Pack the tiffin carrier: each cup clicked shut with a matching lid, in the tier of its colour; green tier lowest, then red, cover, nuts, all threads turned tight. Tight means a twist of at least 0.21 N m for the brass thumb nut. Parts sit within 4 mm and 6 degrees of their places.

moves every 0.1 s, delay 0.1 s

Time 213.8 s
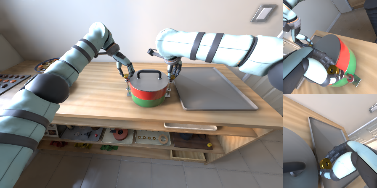C544 R537570353500600500577500564022t512521604i520556606m505556605e576525288 L479570357501600500406501533021t515478604i520445605m506444605e433545301 E504529

Rt502513497i499490498m500494498 Lt497487496
Rt503515496i499489497m500493498
R500498498500498500500t501507499i499494499m500496499 L501498497500497501500t498493499i499502500m500503499
R500498498500494500500t500499500i499500500m499500500 L501499498500494501500t501500500i500501500m500501500
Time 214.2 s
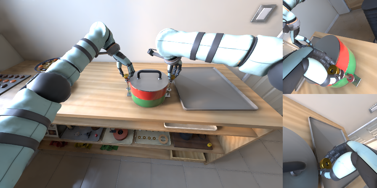C544 R537570353500600500577500564021t512522604i521556606m505556605e576525288 L479570357501600500406501534021t514478604i520445605m506444606e435544301 E504529

R500498498500485500500t500498500i499501500m500501500 L500499499500486501500t500501500i500499500m500499500
R500499498500474500500t500498500i500501500m500502500 L500499499500473501500t500501500i500498500m500498500
R500499499499462500500t500497500i500501500m500502500 L500499498500463501500t500501500i500497500m500497500
R500499499499453500500t500497500i500502500m500503500 L500499498500456501500t500502500i500497500m500497500e464511490
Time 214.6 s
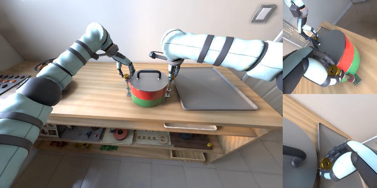C544 R537570353500600500555500584026t512520604i520560606m504558605e581528287 L479570357500600500400500504026t514481605i521443605m506442606e426547300 E504529

R500499499500448501500i500502499m500503499 L500499498500453500500t501502500m500497500
R501498499500446501500 L501498498501452500500
R502498499500446500500i500502499 L501499499500453500500t500501500i500499500
R501499499500446501500i500501500m501500500 L500499499500453499500t499500500
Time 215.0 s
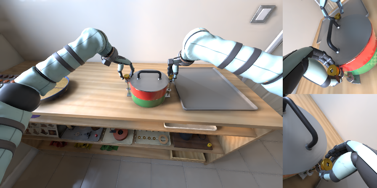C543 R537570354501600499479501598031t512518604i520562606m504561605e596539283 L479570357499600500421499438031t515483605i521440605m506439606e411549296 E504529

R500500500500446501500m501500501 L500498499500452499500t498500500i499499500
R500499500500446501500 L500498500500452500500
R500499500500446500500i500499500 L500498500500452500500i500499500
R499499499500446500500 L500498499500452500500i500499500
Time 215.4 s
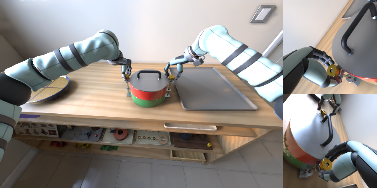C543 R537570354500600499415501552032t512517604i520562606m505562605e596548284 L479571357500600499481499402032t513483605i520439605m506438606e411540295 E504529

R498498498501451500500 L500498499500452500500
R498498498501460500500 L500498499500452500500
R499499498501473499500 L500497499500452501500
R500498497501488499500 L500497498500451501500
